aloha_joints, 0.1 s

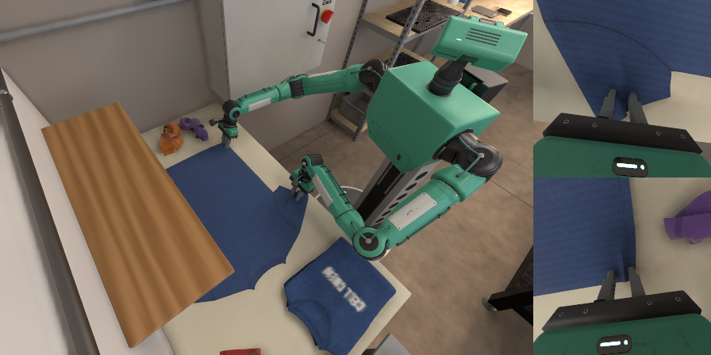R joints 40 48 -38 74 59 -76 -5, 683 -472 796, 25 7 -96, 27 -96 0, 24. L joints 60 11 -90 102 45 -95 106, 479 -53 796, 25 7 -96, 27 -96 0, 24. Torso joints 642. Base. Camera 881 435 1776, -26 -52 -81, -92 38 5
[1.042, 0.184, -1.564, 1.779, 0.784, -1.663, 1.851, 0.22, 0.706, 0.841, -0.661, 1.298, 1.023, -1.324, -0.080, 0.22, 0.642, 0.000, 0.000, 0.000]

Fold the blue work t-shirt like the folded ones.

[1.040, 0.183, -1.567, 1.774, 0.783, -1.660, 1.849, 0.18, 0.704, 0.836, -0.661, 1.292, 1.030, -1.324, -0.084, 0.18, 0.641, 0.000, 0.000, 0.000]
